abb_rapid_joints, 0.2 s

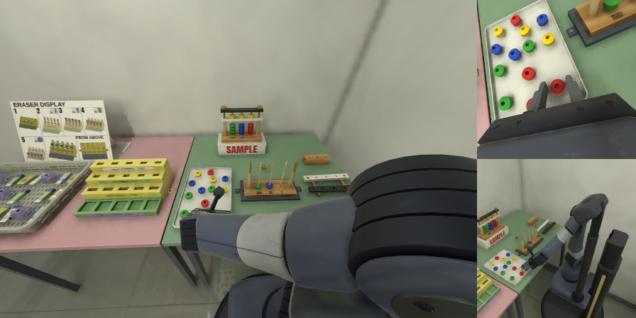R joints -61 7 120 -52 49 102, 331 216 27, 64 -8 -76, -12 -99 0, 38. Torso joints 304. Base. Camera 25 151 539, 76 -3 -65, -3 -100 0
MoveAbsJ [-61.1,7.1,119.8,-52.0,49.3,102.2], vmax, fine, tool0;
g_MoveTo 38.0;
Set_torso [304.0];
Set_base [0.0,0.0,0.0];

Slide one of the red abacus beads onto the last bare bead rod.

MoveAbsJ [-61.0,7.7,120.1,-52.5,48.6,103.0], vmax, fine, tool0;
Set_base [0.1,-0.1,0.0];
